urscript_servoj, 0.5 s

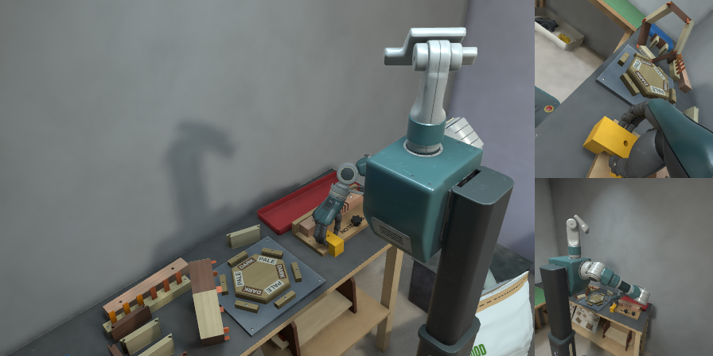R joints 39 52 -73 99 89 -47 -57, 395 -109 49, -5 0 -100, 4 100 0, 41, tips 15 19 124, 24 75 125, 6 75 126, -10 43 56, -22 42 51. Torso joints 811. Base. Camera -408 823 1186, 62 -52 -59, -67 -74 -5
servoj([0.6778, 0.9151, -1.2827, 1.7325, 1.5618, -0.8277, -0.9945])
rq_move(145)
set_thumb([0.015, 0.019, 0.124])
set_index([0.024, 0.075, 0.125])
set_middle([0.006, 0.075, 0.126])
set_ring([-0.010, 0.043, 0.056])
set_little([-0.022, 0.042, 0.051])
set_torso([0.811])
set_base([0.000, 0.000, 0.0000])

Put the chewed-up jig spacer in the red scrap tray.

servoj([0.7179, 0.9723, -1.2522, 1.8191, 1.5791, -0.8810, -0.9426])
rq_move(100)
set_thumb([0.015, 0.009, 0.124])
set_index([0.024, 0.084, 0.125])
set_middle([0.006, 0.083, 0.126])
set_ring([-0.010, 0.040, 0.065])
set_little([-0.022, 0.040, 0.058])
set_base([0.000, 0.000, 0.0002])
